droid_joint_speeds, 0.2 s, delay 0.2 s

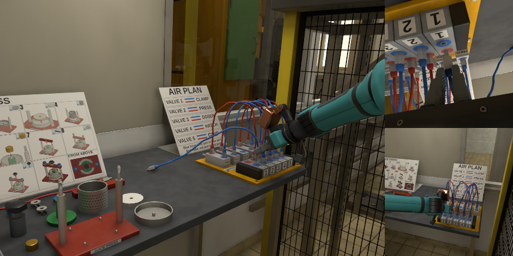R joints 53 -9 120 58 43 -81, 526 -409 99, 79 -11 -60, 13 99 0, 12. Base. Camera 70 540 402, 60 -76 -22, -78 -63 4

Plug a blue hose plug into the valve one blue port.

[0.00, 0.01, 0.01, 0.02, -0.01, -0.03, 1.00, 0.000, 0.000, 0.00]
